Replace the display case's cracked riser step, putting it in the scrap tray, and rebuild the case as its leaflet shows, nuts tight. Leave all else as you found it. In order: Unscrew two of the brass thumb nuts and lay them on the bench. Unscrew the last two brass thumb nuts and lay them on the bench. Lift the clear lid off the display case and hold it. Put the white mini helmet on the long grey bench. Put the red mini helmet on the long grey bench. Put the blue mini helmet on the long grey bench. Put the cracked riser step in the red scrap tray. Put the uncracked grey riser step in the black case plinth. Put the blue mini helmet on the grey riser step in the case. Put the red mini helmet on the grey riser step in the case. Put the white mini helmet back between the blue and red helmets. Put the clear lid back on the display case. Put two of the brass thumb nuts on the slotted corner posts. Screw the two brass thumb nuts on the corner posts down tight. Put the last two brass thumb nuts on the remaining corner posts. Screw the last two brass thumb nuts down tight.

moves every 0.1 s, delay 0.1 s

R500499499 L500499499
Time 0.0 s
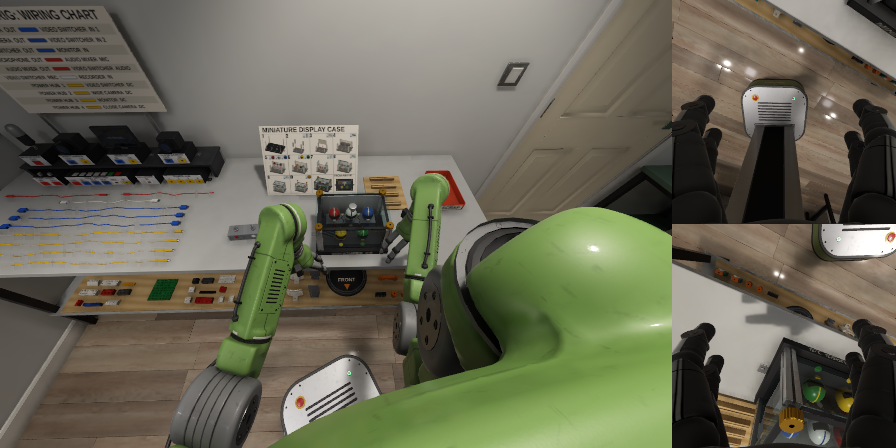C552 R556657348500600500410500456126t518426647i518574647m482574647r482426647e541618277 L474651319500600500590500544126t518574647i518426647m482426647r482574647e456611248 E474553

R500496499 L499497499
R499490499e500491500 L499490499e500491500
R499481498e500483500 L499482498e500483500
R500475498e500477500 L500475498e500477500
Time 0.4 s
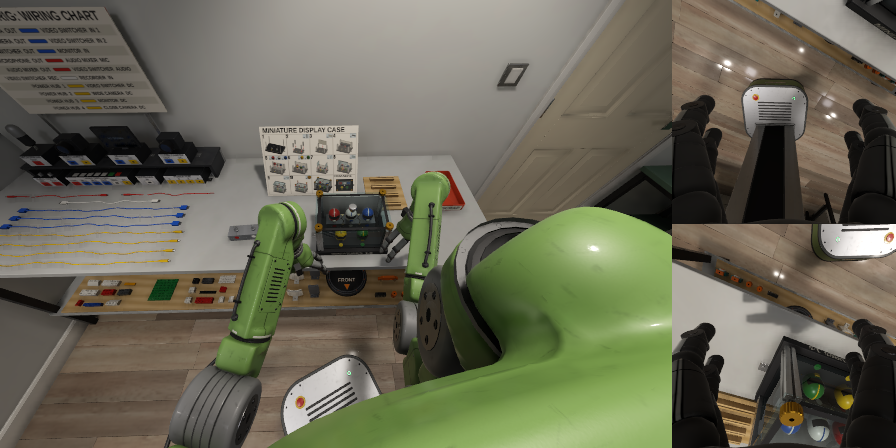C552 R555656348500600500410500456126t518426647i518574647m482574647r482426647e541617277 L473650319500600500590500544126t518574647i518426647m482426647r482574647e456610248 E474553

R500474498e500476500 L500474498e500476500
R499477499e500477500 L500476499e500477500
R499483499e500482500 L500483499e500481500
Re500491500 Le500490499
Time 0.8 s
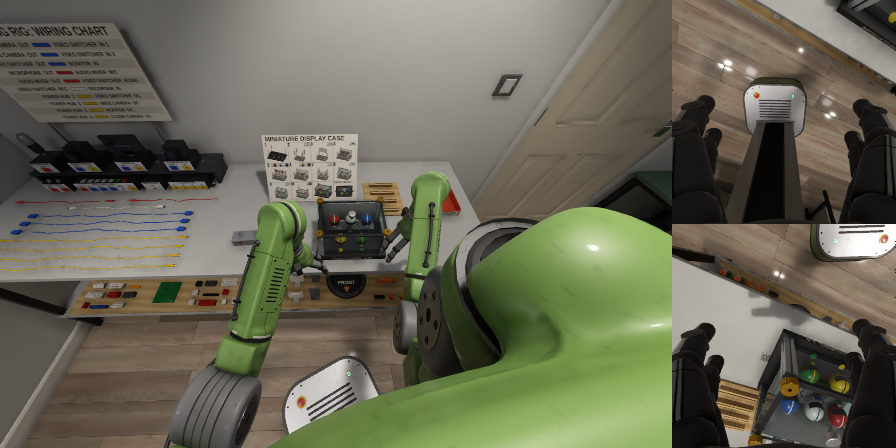C552 R555656348500600500410500456126t518426647i518574647m482574647r482426647e541617277 L474650320500600500590500544126t518574647i518426647m482426647r482574647e456610248 E474553

hold
R500499499
hold
hold
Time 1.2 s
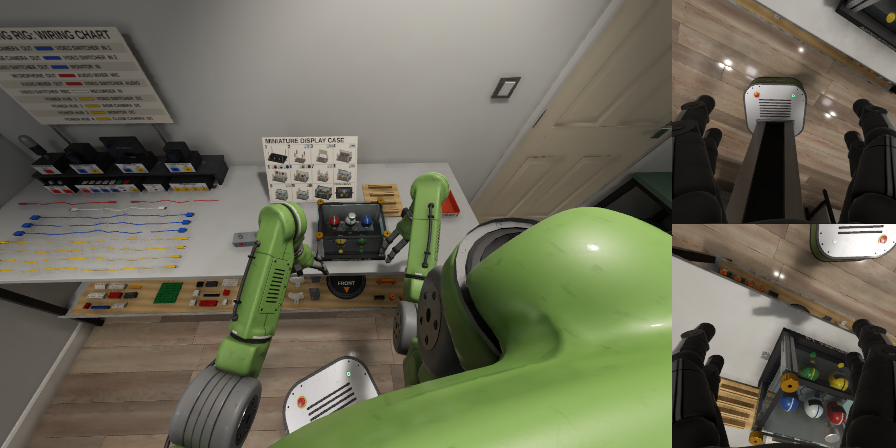C552 R556656348500600500410500456126t518426647i518574647m482574647r482426647e541617277 L474650319500600500590500544126t518574647i518426647m482426647r482574647e456610248 E474553

R494492503t500503500i500498500m500498500r500502500 L497502499500492500500t500497500i500503500m500503500r500497500
R487487510t500508500i500492500m500492500r500508500 L494505499500483500500t500492500i500509500m500509500r500491500
R476488521t500512500i500488500m500488500r500512500 L490504500500471500500t500488500i500512500m500512500r500488500
R464494531t500510500i500489500m500489500r500511500 L487502501500461500500t500490500i500511500m500511500r500489500
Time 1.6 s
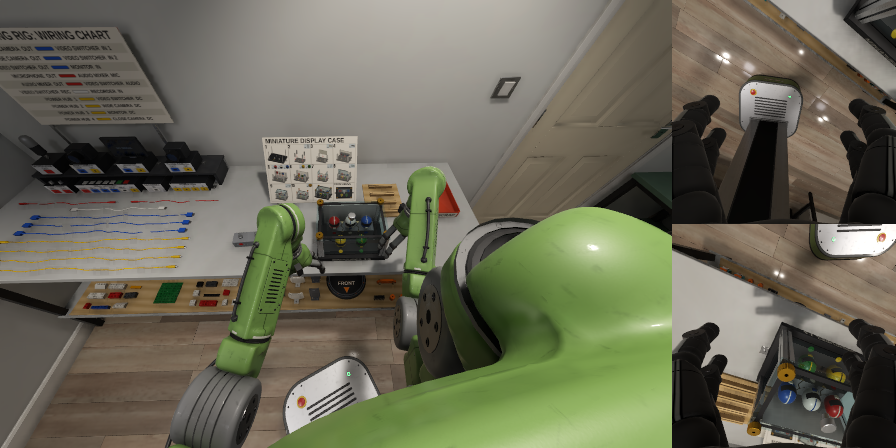C552 R550653353500600500410500456115t518434647i518565647m482565647r482435647e540614281 L471652320500600500577500563115t518566647i518435647m482435647r482565647e455612248 E474553

R453497537t500508500i500490500m500490500r500511500 L484500503500453500500t500492500i500511500m500511500r500489500
R445499539t500505500i500489500m500489500r500511500 L481500505500450500500t500494500i500511500m500511500r500489500e496502502
R441499535t500505500i500489500m500489500r500511500 L479499505500449500500t500495500i500511500m500511500r500489500e495498502
R441498528t500506500i500489500m500489500r500511500 L477499505500449501500t500494500i500511500m500511500r500489500e495497502
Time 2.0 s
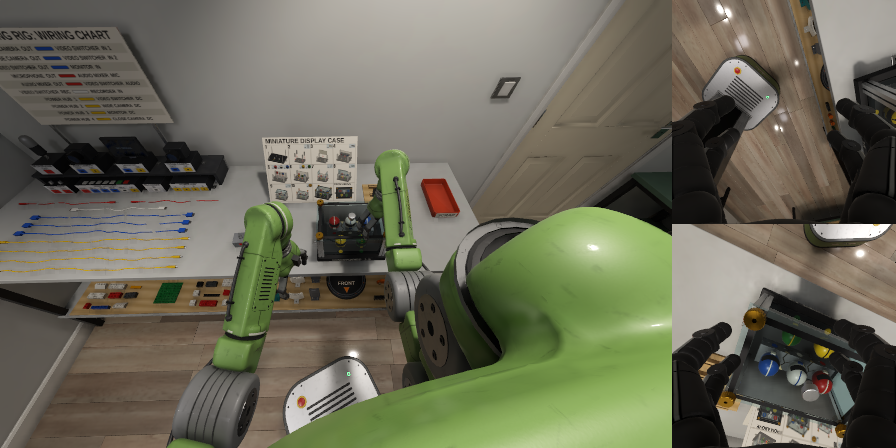C552 R529653369501600499410500456092t518444647i518552647m482552647r482448647e536611295 L464653322500600500518500598092t518556647i518448647m482448647r482552647e453614249 E474553

R443498518t500507500i500489500m500489500r500511500 L474500504500449501500t500493500i500511500m500511500r500489500e494498504
R446498510t500508500i500489500m500489500r500511500 L472499504500450500500t500492500i500511500m500511500r500489500e493498504
R448499500t500508500i500489500m500489500r500511500 L471499504500449500500t500491500i500512500m500512500r500488500e492499504
R450499492t500509500i500488500m500488500r500512500 L469499504500449501500t500491500i500512500m500512500r500488500e492499505
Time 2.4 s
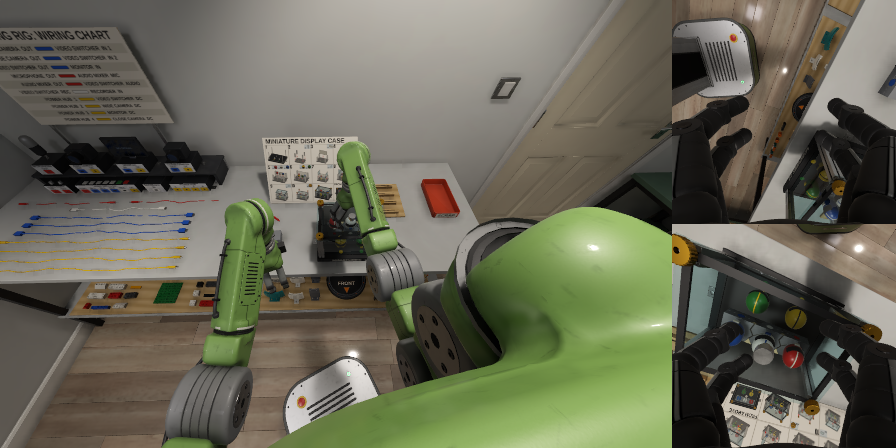C552 R507653374501600499410500456070t518453647i518539647m482539647r482461647e528609302 L453653324500600500448501585069t518546647i518462647m482462647r482538647e451613250 E474553

R453499482t500509500i500488500m500488500r500512500 L467499502500449501500t500491500i500512500m500512500r500488500e491500504
R456499474t500509500i500487500m500487500r500512500 L465499500500449501500t500491500i500512500m500512500r500488500e490501504
R460499465t500511499i500494499m500494499r500506499e494501492 L464499498500449500500t500488500i500506500m500506500r500494500e490498502
R464500460t500512499i500495499m500495499r500505499 L464500496500450500500t500488500i500504500m500504500r500496500e489499502
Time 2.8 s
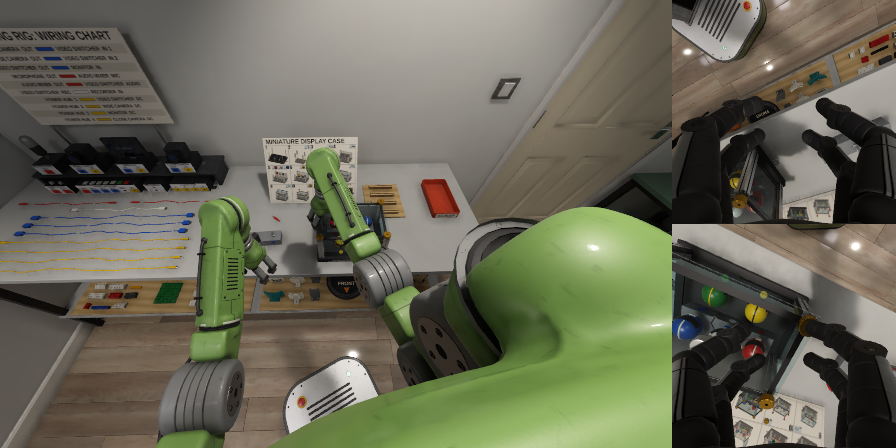C552 R489653364501600500410501456044t518465647i518525647m482525647r482474647e523609298 L439653325500600499404501527043t518534647i518475647m482475647r482525647e447613252 E474553

R470500460t500512500e497504488 L465499494500452501500t500494499i500502499m500502499r500498499e490499500
R477500463t500510498i500482495m500482495r500518495e499502480 L468499493500455501500t500489497i500519494m500519494r500481494e491502499
R486499474t500501500i500499500m500499500r500501500e500500490 L476499494501465501500t500497500i500501500m500501500r500499500e493500499
R493500484t500505499i500495499m500495499r500505499e500501496 L484499495500476501500t500493499i500508498m500508498r500492498e495498499
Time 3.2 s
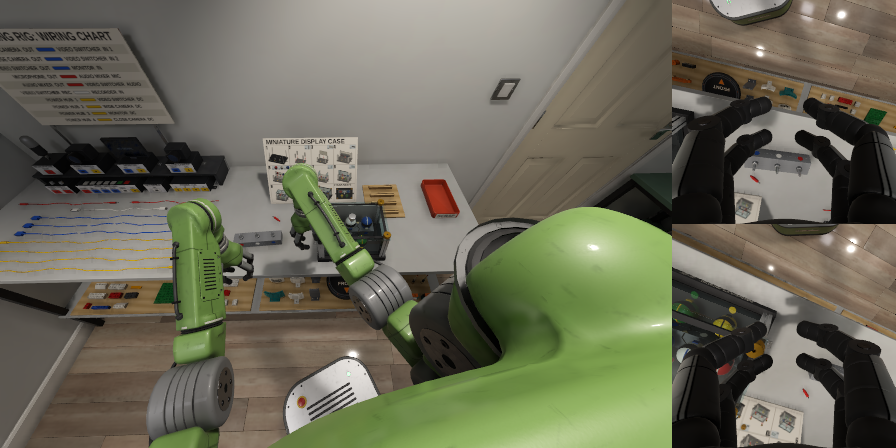C552 R478654351500600501410501456022t518477645i518515644m482515644r482485644e522611290 L426653323500600500406500466021t518522645i518485644m482485644r482515644e443614252 E474553

R498500493t500500501i500508502m500508502r500492502 L492500497500488501500t500501501i500492502m500492502r500508502e498498500
R500500497t500500501 L498499499500496500500
Lt500502501i500493502m500493502r500507502
L501499499500500500500
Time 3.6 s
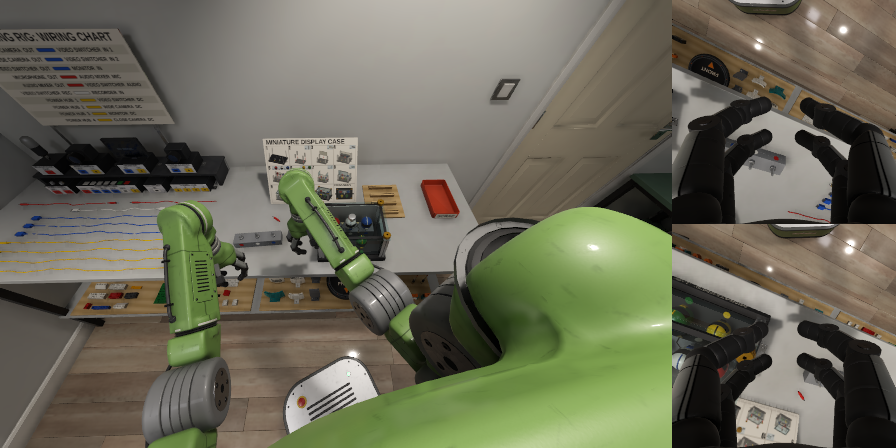C552 R477654349500600500410500456029t518477647i518522646m482522646r482478646e522611289 L423654322500600500410500456029t518523646i518478646m482478646r482522646e443613251 E474553

hold
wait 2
R501499498 L501499498
hold
hold
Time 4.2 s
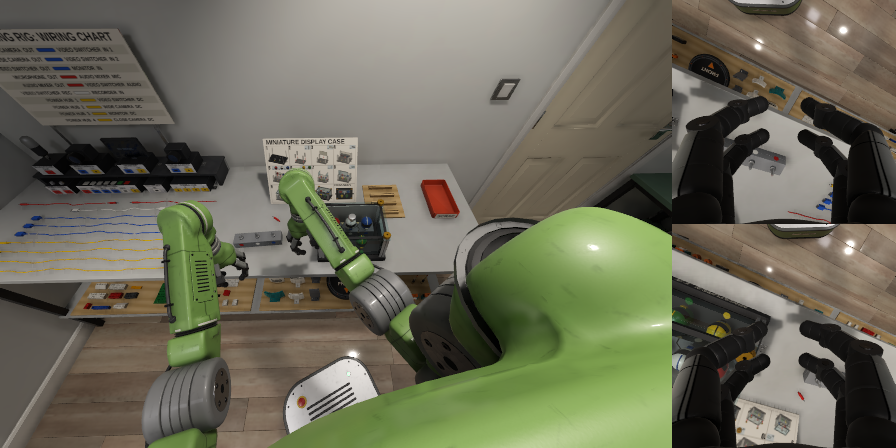C552 R478654348500600500410500456030t518477647i518523646m482523646r482477646e522611289 L424653322500600500410500456030t518523647i518477647m482477647r482523647e443613251 E474553

R500499499
hold
B501499496
B505495485
B510490469
B514485454
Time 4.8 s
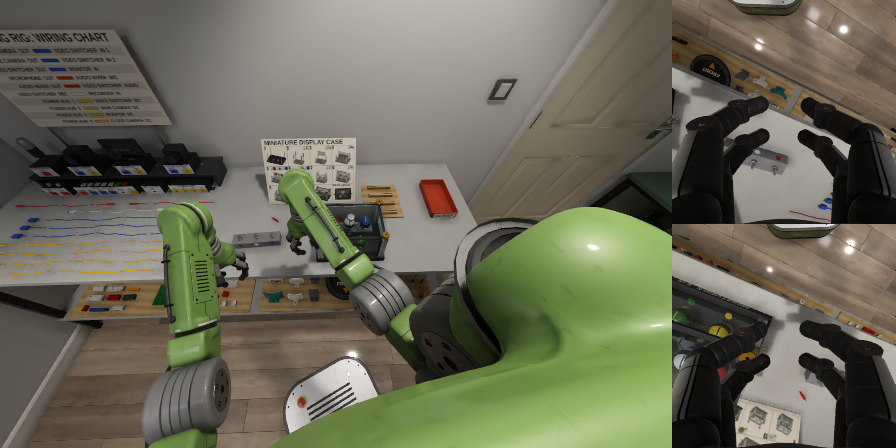C552 R478653349500600500410500456030t518477647i518523646m482523646r482477646e524611291 L424653323500600500410500456030t518523647i518477647m482477647r482523647e444613254 E474553

B518482442
B521478432
B522476428
B522476428
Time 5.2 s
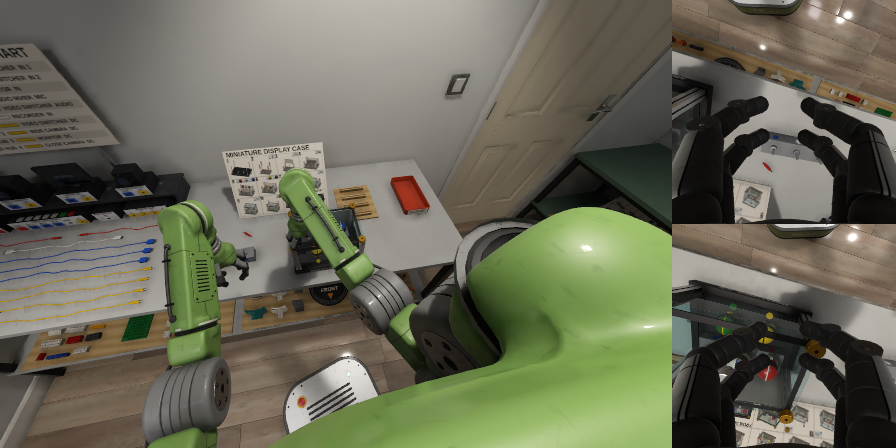C552 R478654349500600500410500456030t518477647i518523646m482523646r482477646e525611290 L424654322500600499410500456030t518523647i518477647m482477647r482523647e445613254 E474553

B520478432
B518481439
B514485451
B510490466
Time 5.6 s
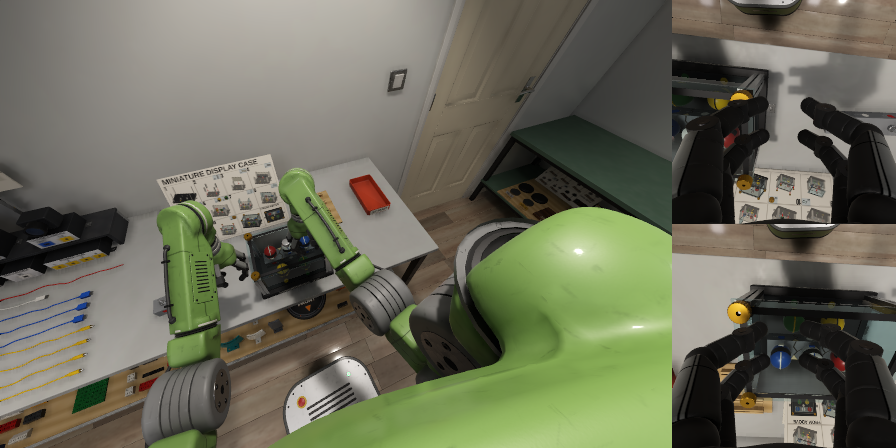C552 R477654348500600500410500456030t518477647i518523646m482523646r482477646e523611288 L424654321500600499410500456030t518523647i518477647m482477647r482523647e443613251 E474553

B505495483
hold
hold
hold
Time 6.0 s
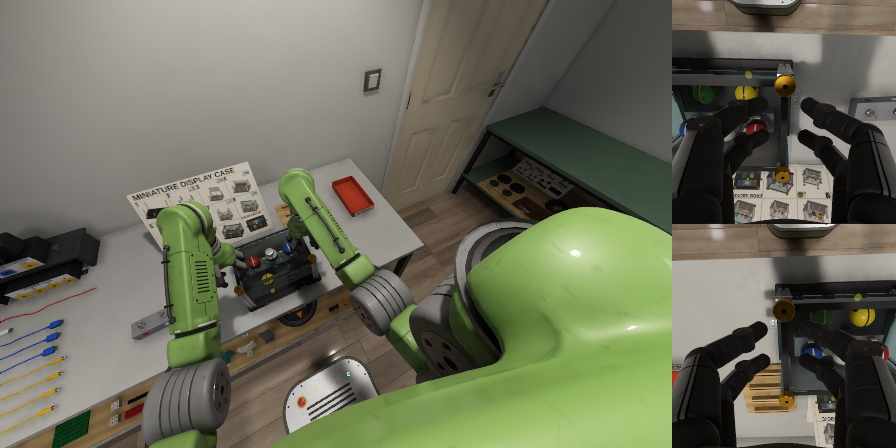C552 R477654348500600500410500456030t518477647i518523646m482523646r482477646e522611288 L423653322500600499410500456030t518523647i518477647m482477647r482523647e442613250 E474553

hold
hold
hold
E512501
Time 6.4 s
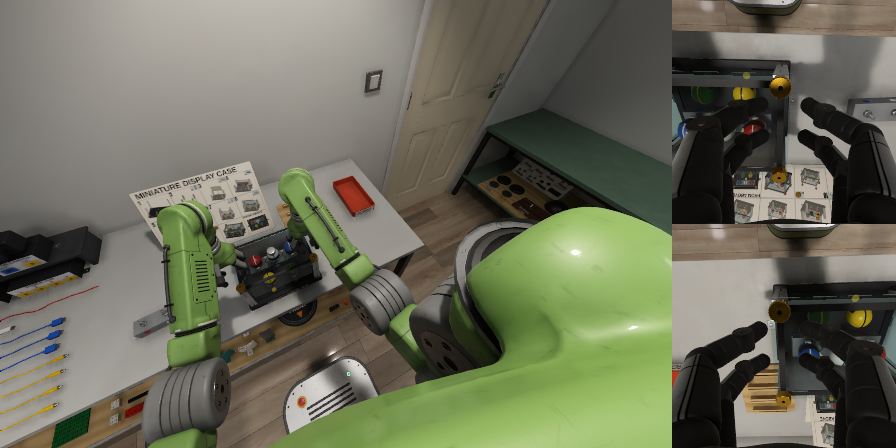C552 R478654349500600500410500456030t518477647i518523646m482523646r482477646e522611289 L424654322500600500410500456030t518523647i518477647m482477647r482523647e443613251 E474553

E539503
E570506
E591508
E591508
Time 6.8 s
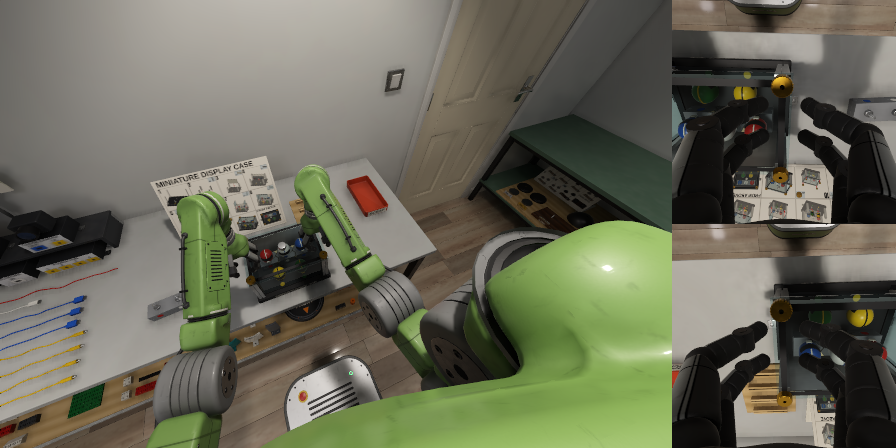C553 R497653351500600500404500472030t518477647i518523646m482523646r482477646e531611284 L440653334500600500404500471030t518523647i518477647m482477647r482523647e446613261 E484554

E567506
hold
hold
hold
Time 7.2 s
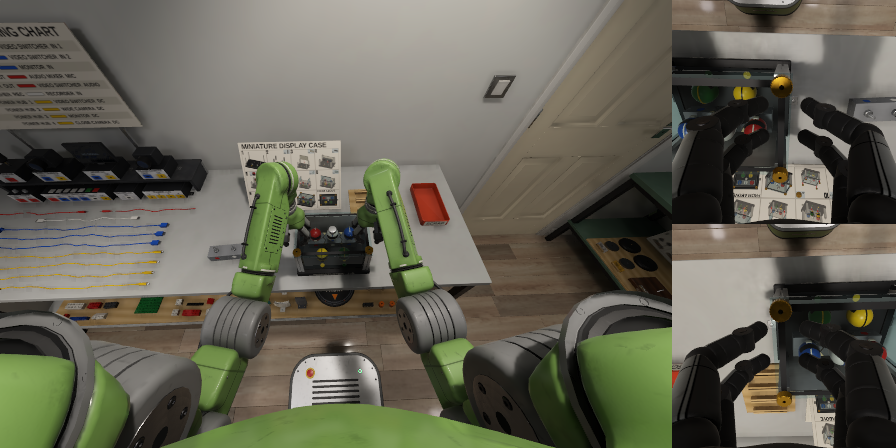C555 R529653347500600500400500499030t518477647i518523646m482523646r482477646e543610274 L469653347500600499400500499030t518523647i518477647m482477647r482523647e455613274 E499555

hold
hold
hold
R501507501 L502507501
R503515502 L503515502
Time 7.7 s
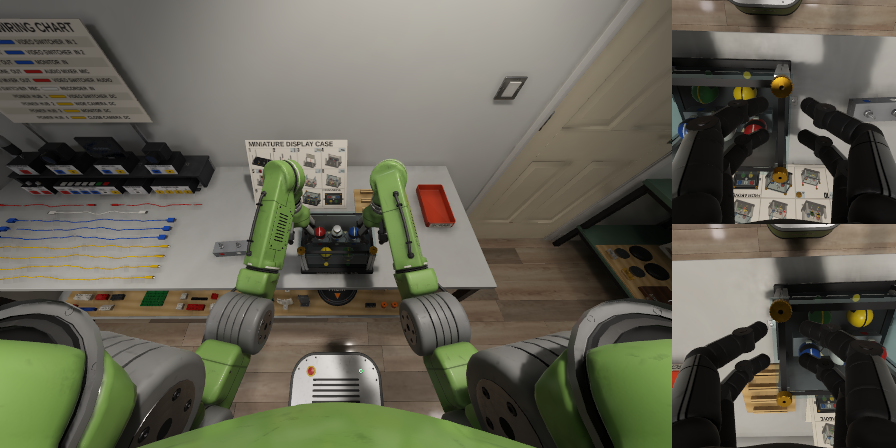C555 R530653347500600500400500500030t518477647i518523646m482523646r482477646e544611274 L470653347500600500400500500030t518523647i518477647m482477647r482523647e456613275 E500555

R503521501 L502521501501500500500
R501521500 L501521500
R500517499 L500517499
R500511498 L500511498
